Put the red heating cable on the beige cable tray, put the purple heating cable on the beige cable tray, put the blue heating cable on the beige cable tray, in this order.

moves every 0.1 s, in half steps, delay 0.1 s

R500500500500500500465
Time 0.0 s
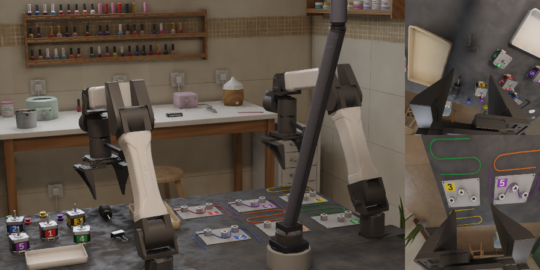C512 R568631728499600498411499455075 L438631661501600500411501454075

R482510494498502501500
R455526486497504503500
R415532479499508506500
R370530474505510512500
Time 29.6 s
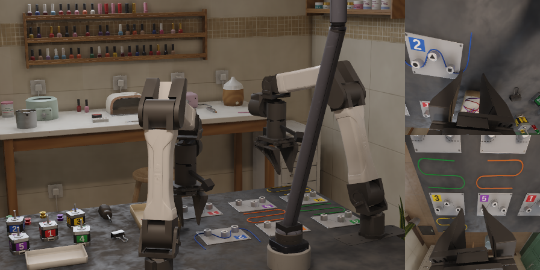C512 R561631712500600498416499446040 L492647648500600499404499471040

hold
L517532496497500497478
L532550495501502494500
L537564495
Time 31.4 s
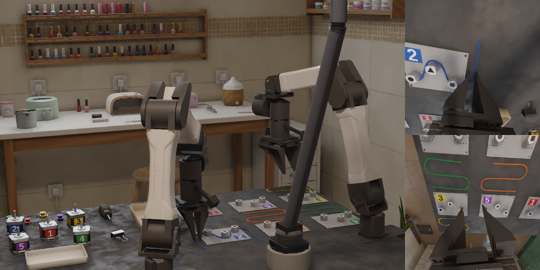C512 R562630712500600498417499444040 L497657648502600501404503472012

hold
hold
hold
L501530502501500502497
hold
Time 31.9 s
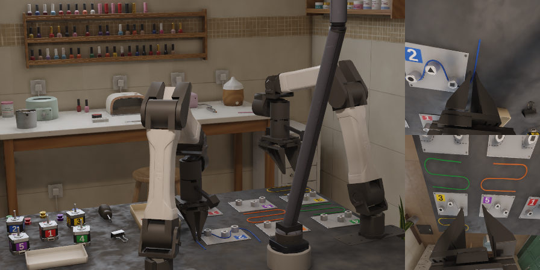C512 R562630712500600498417499444040 L497657648502600501404503472002

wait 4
L501486504505498503500
L504444505510496502500
L511412504513494497500
L520380502515490493500
L525352508520480486500
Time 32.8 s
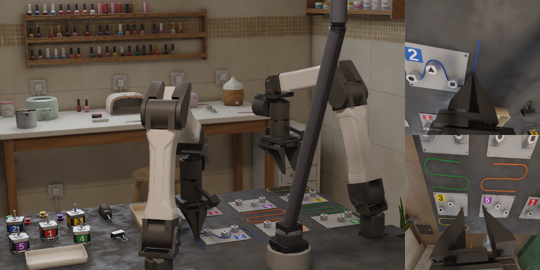C512 R562630712500600498417499444040 L497654648502600502404503472002

L525342505519472485500
L527340496513466481500
L531340490510462481500
L535340492511462478500
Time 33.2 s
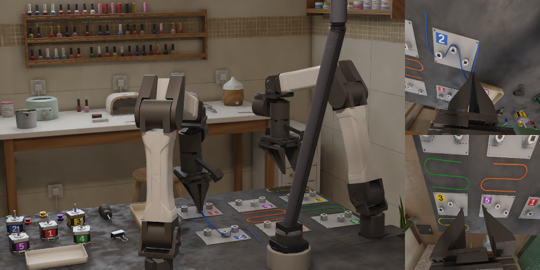C512 R563630712500600498417499444040 L500633652507598516408513464002

L536338494514460476500
L535338495518460472500
L532340495523462468500
L527346501529464466500
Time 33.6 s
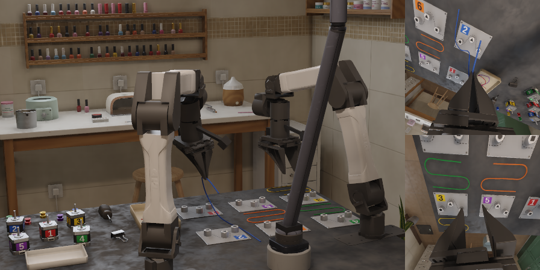C512 R562630712500600498417499444040 L504612655513595528417526451002

L522354508533468465500
L515356511538468464500
L507354512539468463500
L500350510541468461500
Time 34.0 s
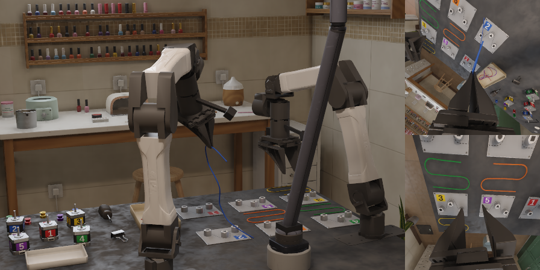C512 R563630712500600498417499444040 L506592657521587545428545447002

L492344512544466462500
L474352519545460466500
L459370531541456471500
L443414557528452480500
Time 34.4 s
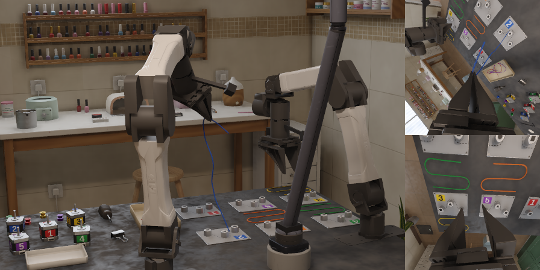C512 R563630712500600498417499444040 L505574658524574563444564447002

L434456583515450487500
L420486602506452495500
L409506613502454499500
L396510619500458503500
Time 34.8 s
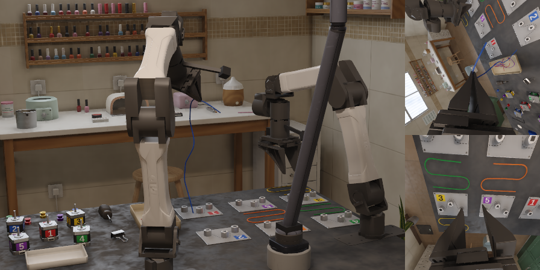C512 R563630712500600498417499444040 L496567666514568572459570442002

L388504615502462506500
L396498601501472504500
L411500586498480501500
L423504571496488498500
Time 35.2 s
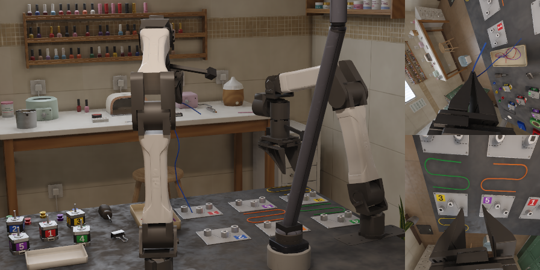C512 R563630712500600498417499444040 L482570681501570572469568434002

L435506559
L449508545
L463508533
L480508519
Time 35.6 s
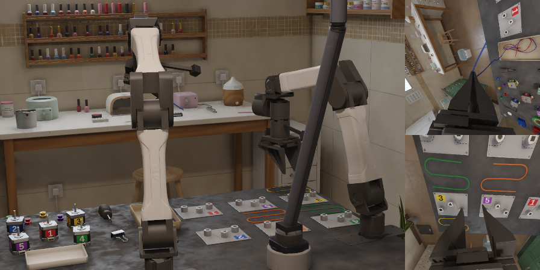C512 R563630712500600498417499444040 L471569691496569572473569432002

L492510506
hold
hold
hold
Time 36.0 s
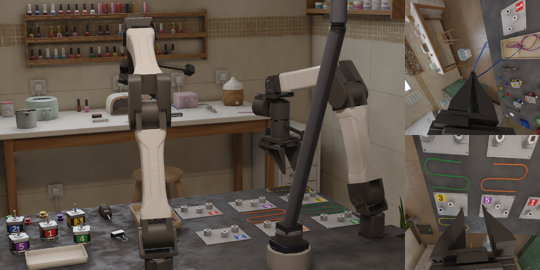C512 R563630712500600498417499444040 L469570693498570571473568432002

hold
hold
hold
hold
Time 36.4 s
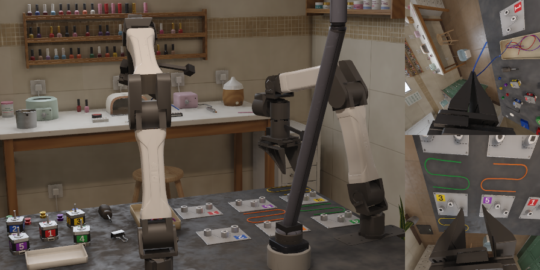C512 R563630712500600498417499444040 L470570693498570571473568432002

hold
L497548500483502501500
L499584496471502503500
L501602479465502505500
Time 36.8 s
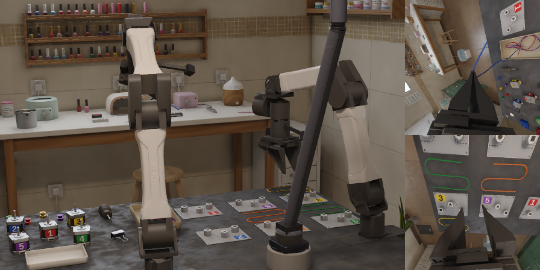C512 R563630712500600498417499444040 L470570693498570571472568432002

L504610458462504508500
L509596441469508510500
L514568426479514512500
L521550405482518512500
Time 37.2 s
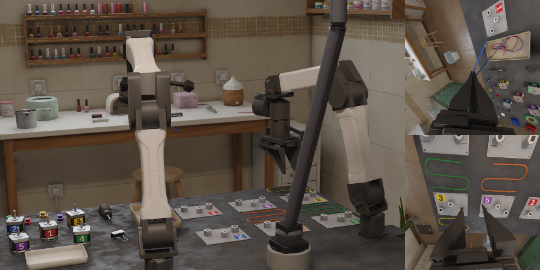C512 R563630712500600498417499444040 L470589689499584554472551419002

L525548392479520512500
L524562390473522512500
L523578396468524511500
L522594420463532512500
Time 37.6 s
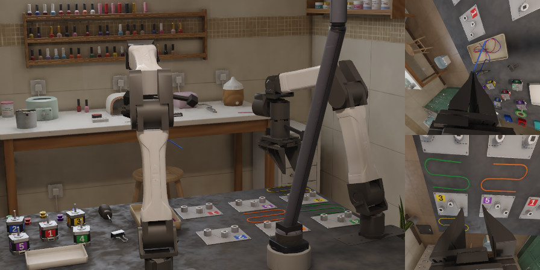C512 R563630712500600498417499444040 L473596675499589545464542416002

L518598449462538513500
L512584495473548517500
L506576536482554520500
L495586561484560521500
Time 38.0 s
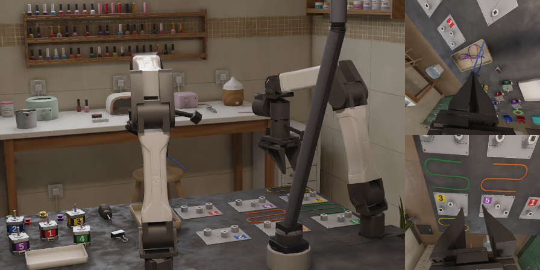C512 R563630712500600498417499444040 L476608668501595531450527418002

L486590574485562520500
L478590583490562519500
L472590583490562519500
L467588576491558518500
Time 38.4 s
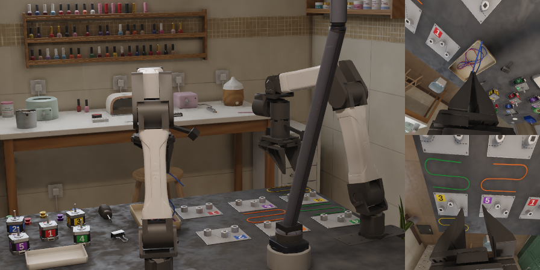C512 R563630712500600498417499444040 L475621676501598520430515430002

L462582573493552516500
L461574569496546514500
L461564566499540511500
L462560567499536508500
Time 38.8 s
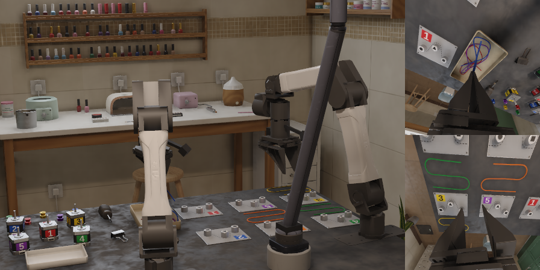C512 R563630712500600498417499444040 L471633685500599514417508445002

L464560563498534507500
L462560552495532507500
L458562534487530506500
L456562528485530507500
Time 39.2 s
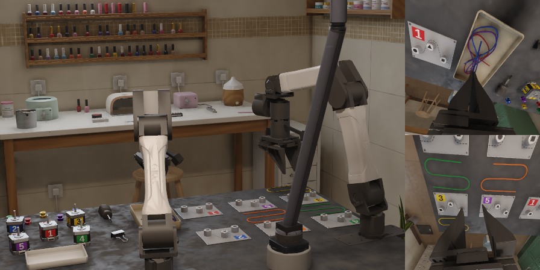C512 R563630712500600498417499444040 L468640693500599514409506458002

L457562530485528507500
L460562533487528506500
L464560529488526505500
L473548517488520505500
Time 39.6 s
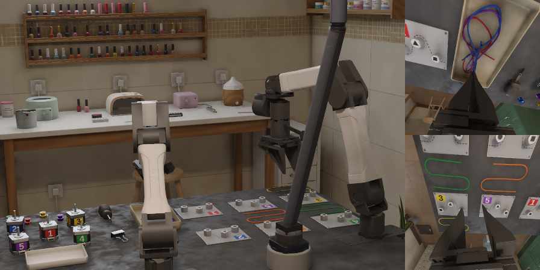C512 R563630712500600498417499444040 L463647700499599512405503468002

hold
hold
L485510489
hold
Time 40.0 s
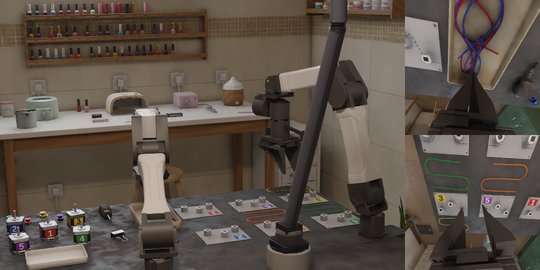C512 R563630712500600498417499444040 L462651702499600510403501474002

hold
L488510495494502502518
hold
L488510495
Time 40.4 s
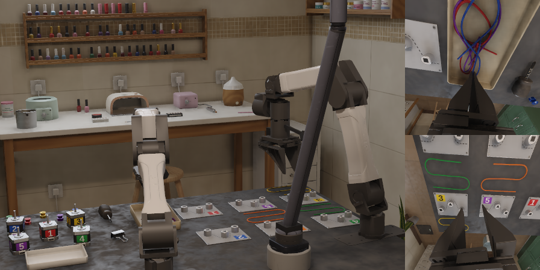C512 R563630712500600498417499444040 L462651702499600509403501475016

hold
hold
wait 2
L495484494506504501510
L499452493514506499500
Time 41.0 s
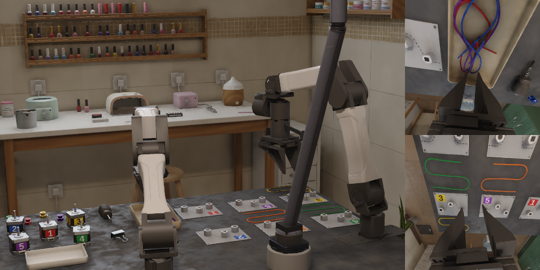C512 R563630712500600498417499444040 L462651702499600509403501475020

L495416481524508498500
L483374473534508500500
L462356456537506504500
L442368429529504504500
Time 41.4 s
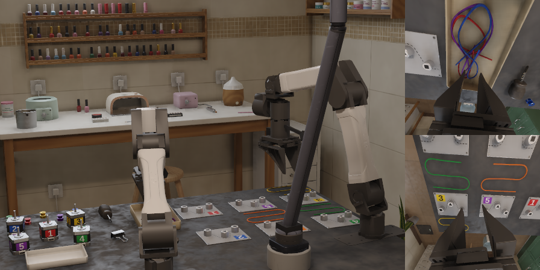C512 R563630712500600498417499444040 L462646696500600510403502478030

L432402395512502505500
L432440367494502502500
L432458357485504504500
L430460358484506506500
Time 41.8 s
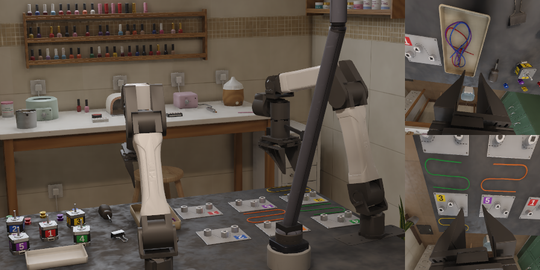C512 R563630712500600498417499444040 L453631682497598517403502476030

L438456375488506507500
L448456395
L466464427495506507500
L482478453
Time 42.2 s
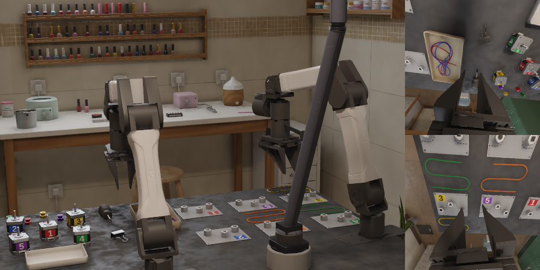C512 R563630712500600498417499444040 L445626666496599512403499476030

hold
hold
hold
hold
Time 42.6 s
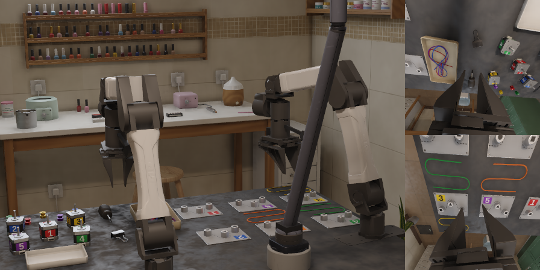C512 R563630712500600498417499444040 L444625664495599512403498478030

hold
hold
hold
hold
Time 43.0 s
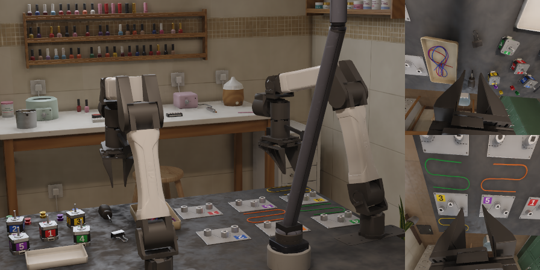C512 R563630712500600498417499444040 L444625664495599512402498478030

hold
hold
hold
